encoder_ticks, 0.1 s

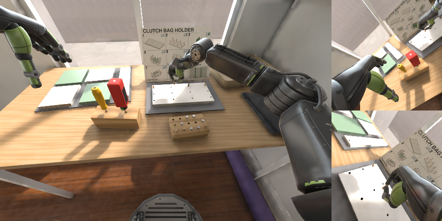R joints 90 23 -83 70 80 -56 12, 640 -42 96, 5 5 -100, 80 60 7, 0, tips 17 36 106, 19 54 108, 7 45 63, -10 43 56, -22 42 51. L joints 139 67 -92 117 98 -96 50, 382 281 306, 0 0 -100, -100 0 0, 96, tips 15 12 123, 21 -106 124, 4 -106 125, -13 -107 122, -28 -104 102. Torso joints 291. Base. Head 0 47. Camera 102 1 459, 68 0 -73, 0 -100 0
3070,2309,1109,2841,2958,1406,2183,0,17,36,106,19,54,108,7,45,63,-10,43,56,-22,42,51,3628,2813,1000,3376,3163,959,2614,96,15,12,123,21,-106,124,4,-106,125,-13,-107,122,-28,-104,102,291,0,0,2048,2049,2585

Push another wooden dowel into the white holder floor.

3057,2224,1102,2671,2990,1441,2094,0,18,44,103,20,47,104,7,45,63,-10,43,56,-21,41,52,3632,2809,1002,3369,3168,954,2612,96,15,12,123,21,-106,124,4,-106,125,-13,-107,122,-28,-104,102,286,0,0,2048,2047,2584
